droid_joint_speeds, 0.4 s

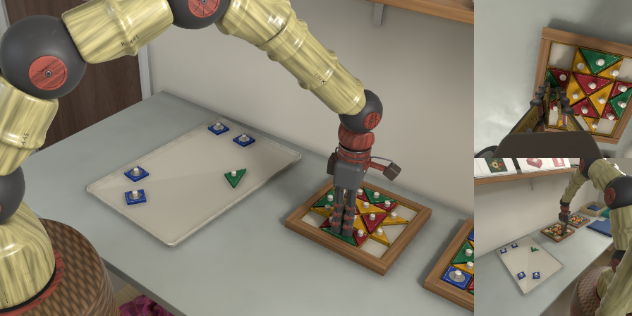R joints 15 34 27 73 0 45 -133, 677 -173 50, 0 0 -100, 89 46 0, 10. Torso joints 166. Base. Camera -62 -757 832, 51 66 -56, 80 -61 1

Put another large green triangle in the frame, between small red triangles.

[0.00, 0.01, -0.03, 0.02, 0.00, 0.00, 0.00, 0.82, 0.000, 0.000, 0.000, 0.000]
